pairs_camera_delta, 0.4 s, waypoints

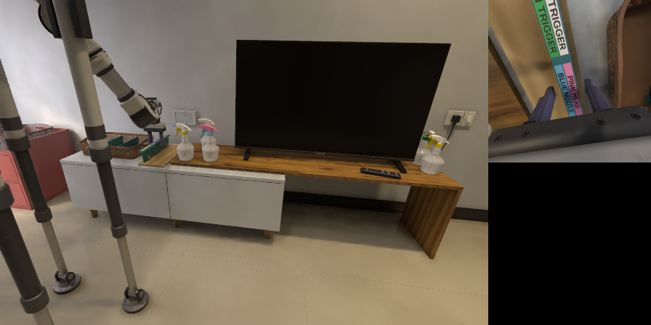R -502 -110 1366, -3 92 38, -99 -8 11, 52. Base. Camera 905, 3 -93 -38

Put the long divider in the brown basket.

position x=+0 y=+0 z=+0 rotation rx=+0.4 ry=+0.4 rz=-0.1 grip=-52 | base forward=+0 left=+0 turn_left=+0.0
